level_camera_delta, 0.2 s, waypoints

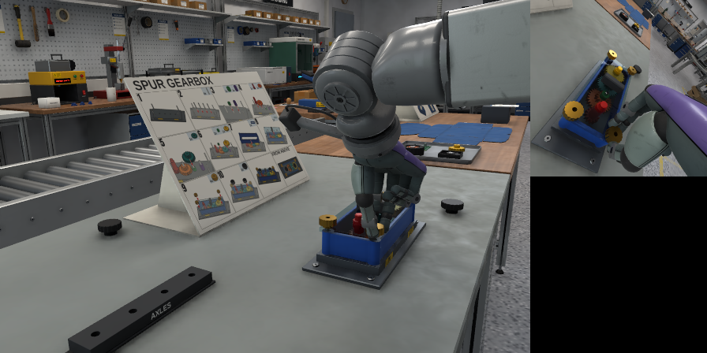R 144 214 554, 0 100 0, 61 0 80, 16, tips 10 30 121, 24 60 122, 8 61 124, -8 28 67, -17 30 58. Base. Camera 1137, -1 25 97, 100 2 0

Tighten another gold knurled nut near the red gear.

R500500499500505500485t511524490i498490497m498484492r500500497l501501500 B500500500
